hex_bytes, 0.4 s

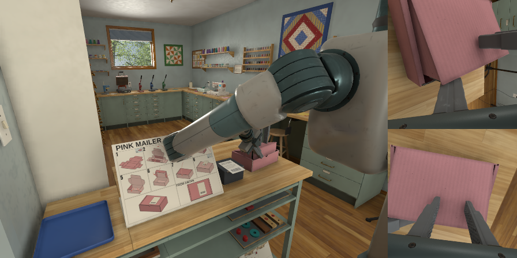R 391 423 1057, -1 100 0, 81 1 58, 50. L 350 460 958, 53 76 37, 62 -65 44, 0. Base. Camera 544, 0 30 95, 100 1 0

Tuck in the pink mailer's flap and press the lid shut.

7FD7FC8048008008009CB7CD81E7DB800800800FF9800800800
